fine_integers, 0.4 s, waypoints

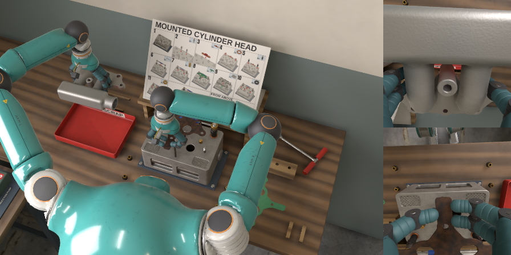R 363 11 231, 0 1 -100, 9 100 1, 15, tips 0 -20 130, 12 12 130, -12 12 130. L 516 323 276, 0 0 -100, 10 100 0, 100, tips 0 60 146, 12 -58 147, -12 -58 147. Base. Camera -440 -298 1531, 56 16 -82, 25 -97 -2
36270,1123,23132,1471,31350,91,1505,0,-1972,12959,1151,1246,12994,-1152,1239,13046,51550,32267,27591,1506,31375,60,10050,0,5967,14582,1152,-5809,14666,-1151,-5777,14688,0,0,0

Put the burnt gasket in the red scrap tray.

36255,1385,23115,1467,31347,48,39,0,-1700,12825,1152,1013,12892,-1152,933,12829,51545,32573,27762,1495,31369,5,8568,0,2363,14378,1152,-2734,14660,-1151,-2873,14681,919,4675,1088
